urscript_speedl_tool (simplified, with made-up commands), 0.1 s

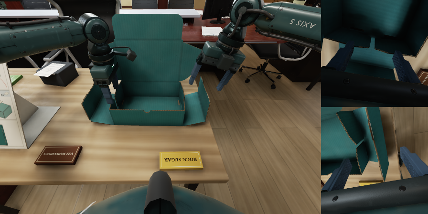R 153 266 390, -24 97 0, 97 24 -2, 92. L -171 310 396, -1 100 1, -2 1 -100, 74. Base. Head 0 44. Camera 397, 0 69 72, 100 0 0

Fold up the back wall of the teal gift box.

right: speedl(in_tool([-0.004, 0.036, 0.090, 0.16, 0.01, -0.01]), a=5)
right: rq_move(42)
left: speedl(in_tool([0.000, 0.000, 0.000, 0.00, 0.00, 0.00]), a=5)
left: rq_move(84)
set_base([0.000, 0.000, 0.00])
set_head([0.00, 0.00])
